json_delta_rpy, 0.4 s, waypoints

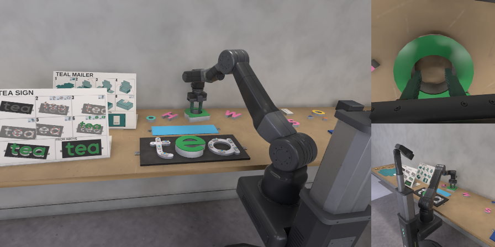R 732 186 36, -1 0 -100, 20 -98 0, 42. Base. Camera -529 520 586, 88 -19 -44, -18 -98 6

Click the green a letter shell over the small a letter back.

{"arm": {"position": {"x": 0.0, "y": 0.0, "z": -10.0}, "rotation": {"roll": 0.0, "pitch": -0.1, "yaw": 0.0}, "grip": 0.75}, "base": {"forward": -0.2, "left": 0.1, "turn_left": 0.0}}
